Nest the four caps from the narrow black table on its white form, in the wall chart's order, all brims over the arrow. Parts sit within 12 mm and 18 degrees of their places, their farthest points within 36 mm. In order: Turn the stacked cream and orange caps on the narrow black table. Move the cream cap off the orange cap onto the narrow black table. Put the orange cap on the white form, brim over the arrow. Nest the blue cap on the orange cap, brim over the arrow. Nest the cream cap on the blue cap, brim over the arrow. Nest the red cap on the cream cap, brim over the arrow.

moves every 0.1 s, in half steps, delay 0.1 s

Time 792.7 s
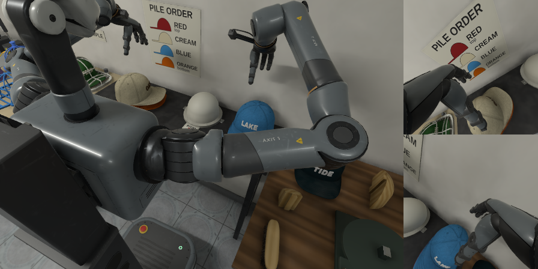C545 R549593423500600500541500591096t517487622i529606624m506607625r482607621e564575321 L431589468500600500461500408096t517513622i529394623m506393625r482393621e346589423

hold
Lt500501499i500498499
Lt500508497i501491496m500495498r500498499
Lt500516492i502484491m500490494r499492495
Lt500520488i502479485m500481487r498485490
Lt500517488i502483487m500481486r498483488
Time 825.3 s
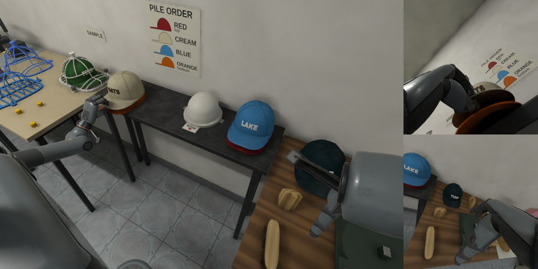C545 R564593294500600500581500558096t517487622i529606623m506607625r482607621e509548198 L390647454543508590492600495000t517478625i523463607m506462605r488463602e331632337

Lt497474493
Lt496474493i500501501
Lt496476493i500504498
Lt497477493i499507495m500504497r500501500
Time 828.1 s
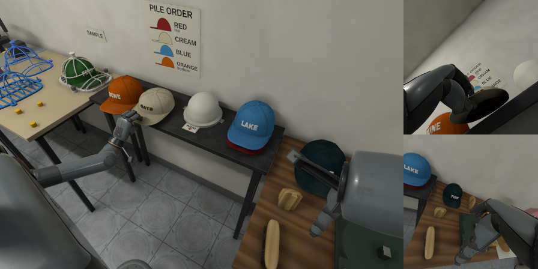C545 R563593294500600500581500558096t517487622i529606623m506607625r482607621e509548198 L433653430547512587489599492000t511474624i523462609m506461606r488463602e342645332

L499512498
hold
hold
Lt509518500i500503496m500502497r500501498
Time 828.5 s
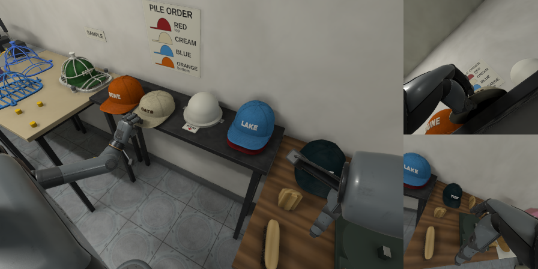C545 R564593294500600500581500558096t517487622i529606623m506607625r482607621e509548198 L433655430547512587489599492000t511474624i523462609m506461606r488463602e342645333

Lt508521500i500504495m500502496r500501497
Lt508524500i500505495m500502496
Lt506517499i500501499m500500499r500499500
Lt500503500i500499502m500499502r500499501
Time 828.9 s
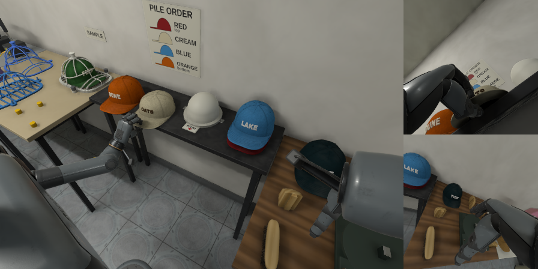C545 R564593294500600500581500558096t517487622i529606623m506607625r482607621e509548198 L433655430547512587489599492014t519495624i523466604m506463602r488464599e342645333

Lt497494500i500497503r500500502
Lt496490500m500499502r500500501
hold
hold
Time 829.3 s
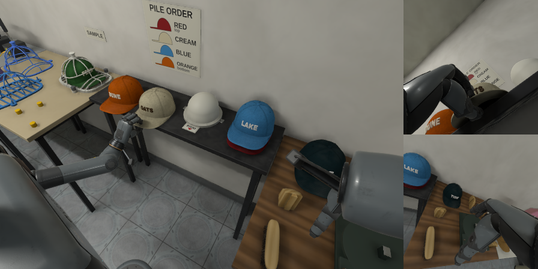C545 R564593294500600500581500558096t517487622i529606623m506607625r482607621e509548198 L433655430547512587489599492012t517491624i523464606m506462605r488464601e342645333

Lt500498499
hold
L496500495t500499500
L492500486
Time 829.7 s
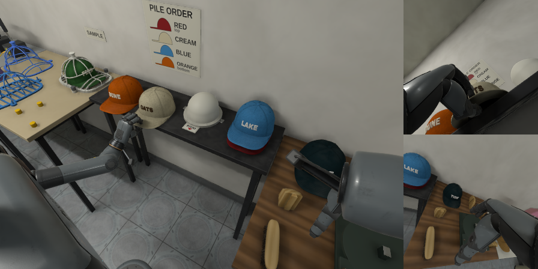C545 R564593294500600500581500558096t517487622i529606623m506607625r482607621e509548198 L433655430547512587489599492009t517488623i523463607m506462605r488464601e342645333

L485500474
L477500460
L465498451t499501500e464476467
L452498444500498500500e454466460
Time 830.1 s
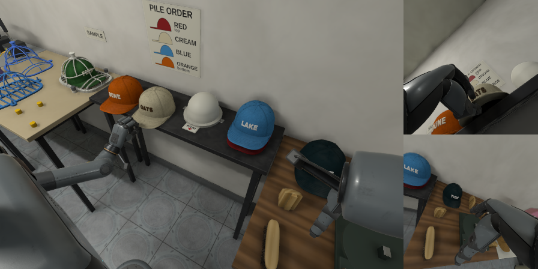C545 R564593294500600500581500558096t517487622i529606623m506607625r482607621e509548198 L429655423547512587489599492009t517488624i523463607m506462605r488464601e339644328

L436496463496498501500e452460464
L423490508494498502500e455456481
L416486542492496503500e464456495
L416486552491494504500e469458499
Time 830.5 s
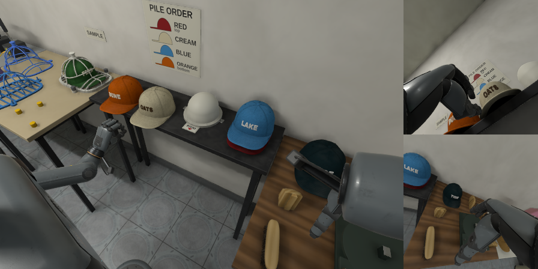C545 R564593294500600500581500558096t517487622i529606623m506607625r482607621e509548198 L414653419546516587488599489009t516488624i523463607m506462605r488464601e329635321

L416486552491494504500
L416484552492496506500
L421484548494496505500
L428488545492494503500e485468507
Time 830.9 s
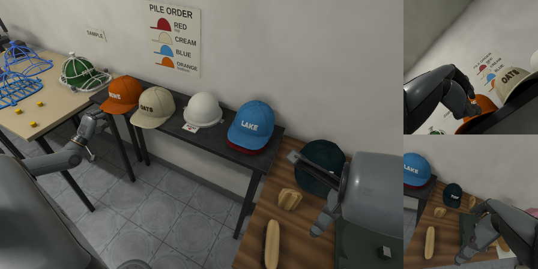C545 R564593294500600500581500558096t517487622i529606623m506607625r482607621e509548198 L395650431543523587484597482009t516488624i523463607m506462605r488464601e322625321

L444492535494496502500
L463494524496498501500
L481496512498498501500
L492498503
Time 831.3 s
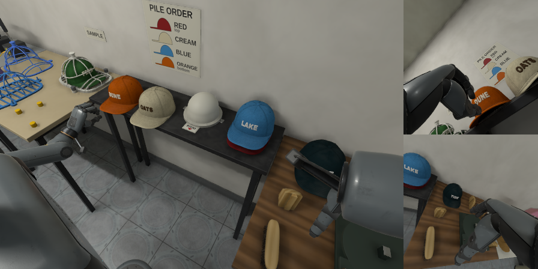C545 R563593294500600500581500558096t517487622i529606623m506607625r482607621e509548198 L384649437541527587484596477009t516488624i523463607m506462605r488464601e319619323

hold
hold
L502510509
L503520520500498500500
L509526538
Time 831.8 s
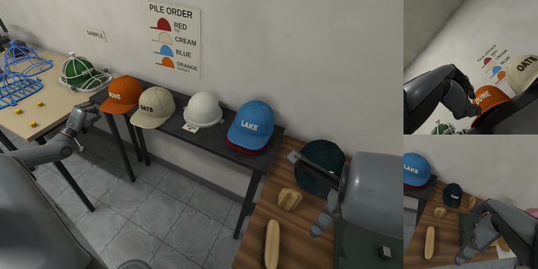C545 R564593294500600500581500558096t517487622i529606623m506607625r482607621e509548198 L384649438540528587483596477009t516488624i523463607m506462605r488464601e319620323

L516528553
L520518555
L521506547500498500500e522516539
L516500533503498498500
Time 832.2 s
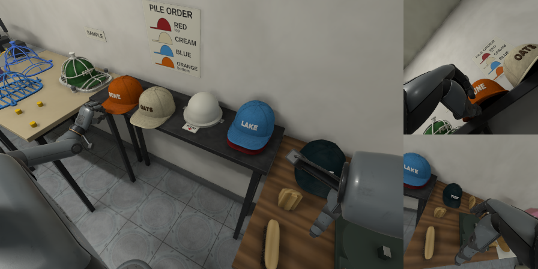C545 R564593294500600500581500558096t517487622i529606623m506607625r482607621e509548198 L387654449539527588484596478009t516488624i523463607m506462605r488464601e325626332

L511498524509500496500
L505500514517502492500
L501498502521502489500
L500500497517500492500
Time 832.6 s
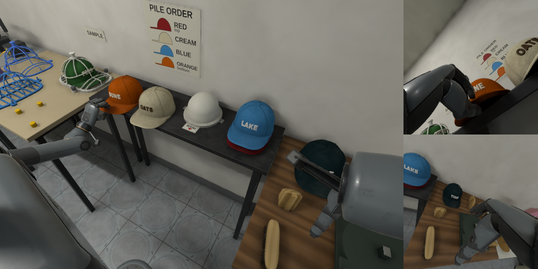C545 R564593294500600500581500558096t517487622i529606623m506607625r482607621e509548198 L389654455540519590487598485009t516488624i523463607m506462605r488464601e330630338

L500498497511500494500
hold
hold
hold
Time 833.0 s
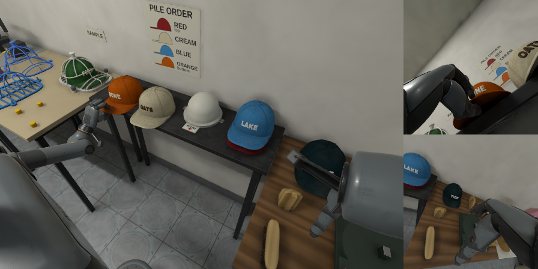C545 R564593294500600500581500558096t517487622i529606623m506607625r482607621e509548198 L389653454541509591492599494009t516488624i523463607m506462605r488464601e332632340

Lt499485500
Lt499483500
Lt499483499
Lt500483498
Lt500481497i500502499
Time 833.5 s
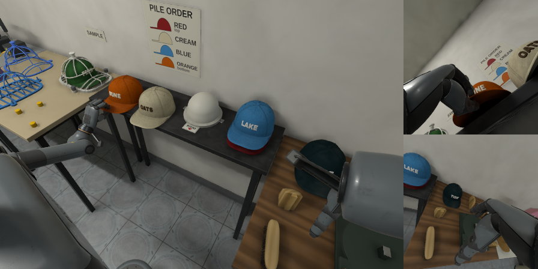C545 R564593294500600500581500558096t517487622i529606623m506607625r482607621e509548198 L389654454541509591492599493000t515477624i523462607m506461605r488464601e332632340

Li500504498
L500500500503500500500t499482496i500506497m500502499
Lm500504499r500501500
L500500500500500500500i499507495m500505498r500502500
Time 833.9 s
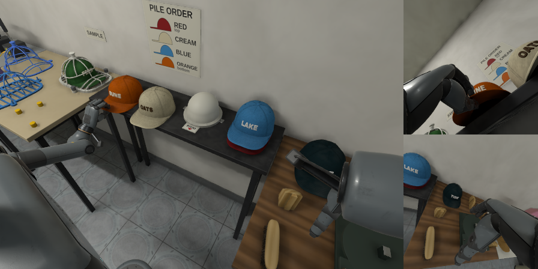C545 R564593294500600500581500558096t517487622i529606623m506607625r482607621e509548198 L389654454541509591492599494000t514475625i523462609m506460606r488463602e333632340

Li500507493m500506497r500503499
hold
hold
L500488500
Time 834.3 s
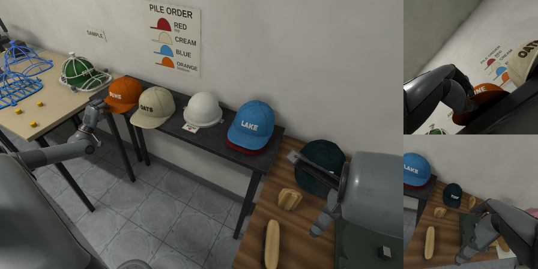C545 R564593294500600500581500558096t517487622i529606623m506607625r482607621e509548198 L389654454541509591492599494000t514477625i523463608m506462606r488464602e333632340

L500472500
L500446500
L503426498e473470488
L512410493500500500500e472468486
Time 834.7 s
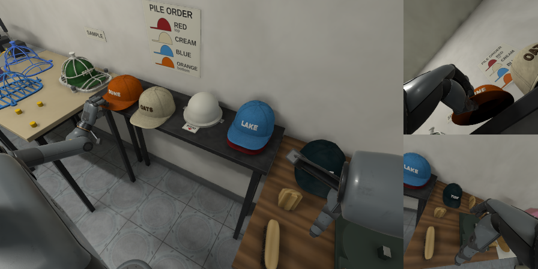C545 R564593294500600500581500558096t517487622i529606623m506607625r482607621e509548198 L389647454541509591492599494000t513477625i523464606m506462606r488464602e330630339

L526406491e478478484
L546414485
L564428479498502501500
L579446472498504501500
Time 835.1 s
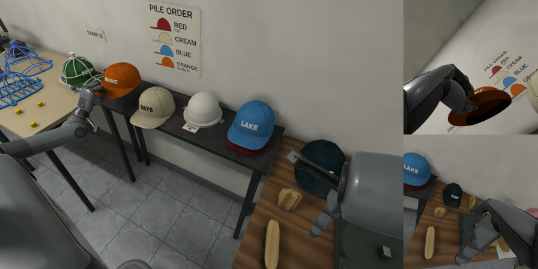C545 R563593294500600500581500558096t517487622i529606623m506607625r482607621e509548198 L395628452541510591491599493000t512477625i523464606m506463606r488464602e326626335

L588466468e519524505
L594480465500504500500
L594490465
L597494466500504500500
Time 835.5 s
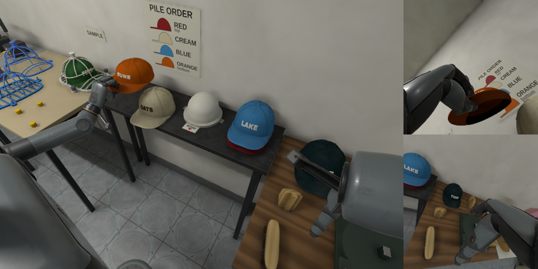C545 R564593294500600500581500558096t517487622i529606623m506607625r482607621e509548198 L414620446543511590491599492000t512477625i523464606m506463606r488464602e330631336

L597494466500506500500e535526526
L596494464498506501500
L594496465500504503500
L594494465501504502500
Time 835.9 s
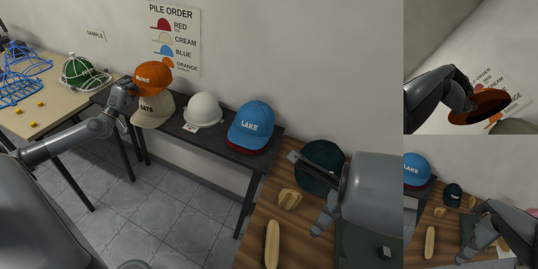C545 R564593294500600500581500558096t517487622i529606623m506607625r482607621e509548198 L436619438546512588490599492000t512477625i523464606m506463606r488464602e338638341

L594494465500506500500
L596494464498506501500
L596498464498504501500
L596506464
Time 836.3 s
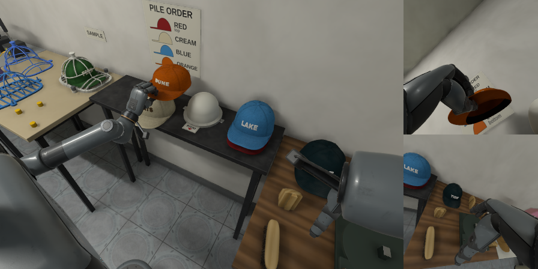C545 R564593294500600500581500558096t517487622i529606623m506607625r482607621e509548198 L457618431548513587489599492000t512477625i523464606m506463606r488464602e351645347

L593514467500502500500
L585518470
L572520472500502500500
L551516478
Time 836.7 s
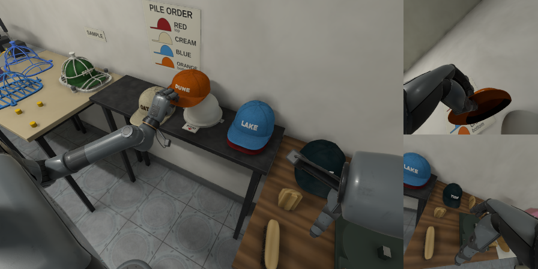C545 R564593294500600500581500558096t517487622i529606623m506607625r482607621e509548198 L478620424549513586489599491000t512477625i523464606m506463606r488464602e367650350

L530510487
L514504495
hold
hold
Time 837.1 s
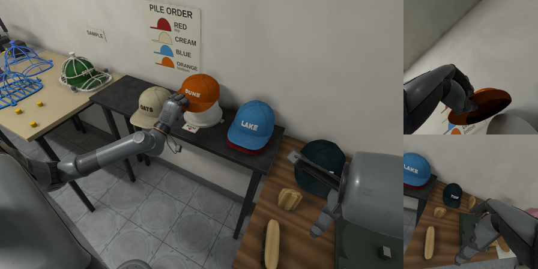C545 R564593294500600500581500558096t517487622i529606623m506607625r482607621e509548198 L486623421549513586489599491000t512477625i523464606m506463606r488464602e373652350

L501512502500502497500
L504528505499504496500e501498504
L509552508501506494500e504498505
L511572511501506492500e511500504
